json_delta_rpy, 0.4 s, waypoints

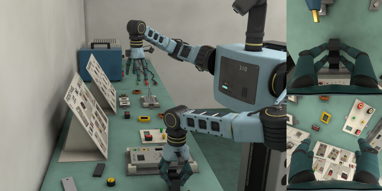R 313 -456 267, 0 0 -100, 0 100 0, 112, tips 19 -66 131, 19 66 131, -19 66 131, -19 -66 131. L 432 89 51, 0 0 -100, 92 -38 0, 23, tips 19 19 130, 19 -20 131, -19 -20 131, -19 19 131. Base. Camera 931 840 635, -43 -85 -31, -89 45 1

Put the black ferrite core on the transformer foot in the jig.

{"right": {"position": {"x": 0.0, "y": -0.1, "z": -0.1}, "rotation": {"roll": -0.1, "pitch": -0.1, "yaw": 0.0}}, "left": {"position": {"x": -0.7, "y": -1.2, "z": 45.3}, "rotation": {"roll": 0.1, "pitch": 0.0, "yaw": 0.3}, "grip": 0.07, "thumb": {"thumb_x": 0.0, "thumb_y": -21.7, "thumb_z": -10.0}, "index": {"index_x": 0.0, "index_y": 34.4, "index_z": -18.8}, "middle": {"middle_x": 0.0, "middle_y": 34.4, "middle_z": -18.7}, "ring": {"ring_x": 0.0, "ring_y": -33.0, "ring_z": -18.0}}}
